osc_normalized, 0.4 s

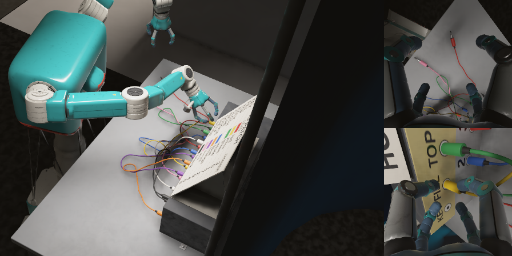R 607 50 148, 67 -19 -71, -28 83 -48, 38, tips 0 -26 123, 26 0 123, 0 26 123, -24 0 123. L 317 340 265, 2 12 -99, 30 95 12, 97, tips 0 56 123, 54 0 123, 0 -53 123, -53 0 123. Base. Camera 598 -1260 1513, -3 67 -74, 97 18 13

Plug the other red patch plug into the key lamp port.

[-0.379, -0.276, 0.217, 0.006, 0.066, 0.017, 0.35, 0.000, 0.003, -0.006, -0.017, 0.000, -0.001, 0.000, -0.011, -0.005, 0.000, 0.000, 0.000, 0.146, -0.088, -0.180, 0.186, 0.082, 0.635, -0.09, 0.000, -0.057, -0.002, -0.091, 0.000, -0.002, 0.000, 0.091, -0.002, 0.091, 0.000, -0.002, 0.000, 0.000, 0.000]
